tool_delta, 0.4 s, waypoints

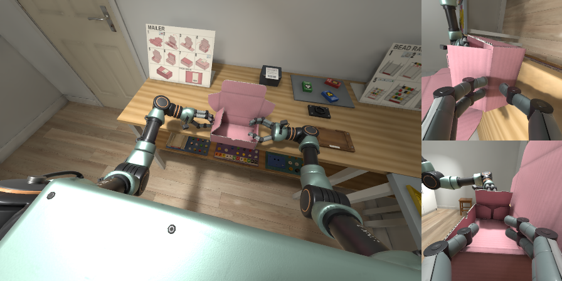R 195 543 415, -97 7 22, 21 -12 97, 42, tips 0 -30 146, 12 28 147, -12 30 147. L -2 554 457, 90 43 -4, -43 90 3, 19, tips 0 20 145, 12 -14 143, -12 -17 146. Base. Head 13 57. Camera 619, 0 84 54, 100 0 0

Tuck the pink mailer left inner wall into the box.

R488497500500501499502t500498500i500500500m500499500 L500501508500499499513t500501500i500480508m500496501 B500500500
